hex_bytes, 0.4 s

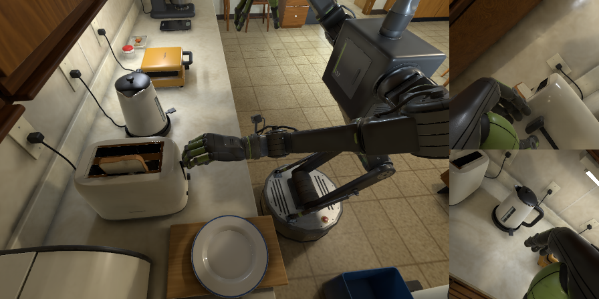R 103 263 714, 0 100 0, -99 0 -10, 96, tips 15 -12 123, 21 106 124, 4 106 125, -13 107 122, -28 104 102. L -80 464 356, -73 68 -7, 67 74 8, 29, tips 15 -25 124, 21 -69 125, 4 -69 125, -12 -69 121, -27 -71 109. Camera 636, 0 77 64, 100 -1 0

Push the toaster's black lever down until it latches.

8018008008008008000008008008008008008008008008008008008008008008008038898DE8187E47F3B36800800800800800800800800800800800800800800800
